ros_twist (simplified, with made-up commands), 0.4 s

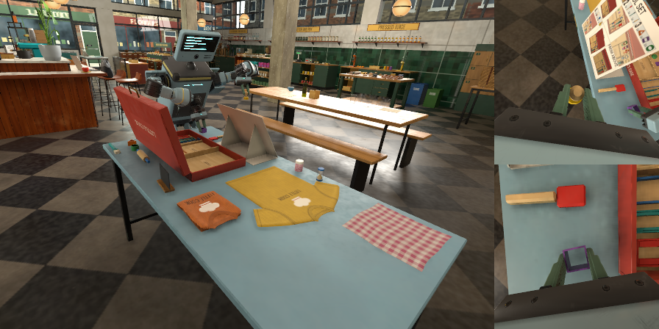R 435 -85 41, 35 7 -94, 19 -98 0, 37. L 515 238 290, 64 -22 -74, -33 -94 0, 25. Base. Camera 2016 -975 588, -70 58 -41, 63 78 4

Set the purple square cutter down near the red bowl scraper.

right_twist: {linear: {x: 0.001, y: 0.005, z: -0.044}, angular: {x: 0.00, y: -0.01, z: 0.02}}
right_gripper: {position: 0.022}
left_twist: {linear: {x: 0.000, y: 0.000, z: 0.000}, angular: {x: 0.00, y: 0.00, z: 0.00}}
left_gripper: {position: 0.011}
cmd_vel: {linear: {x: 0.000, y: 0.000}, angular: {z: 0.000}}
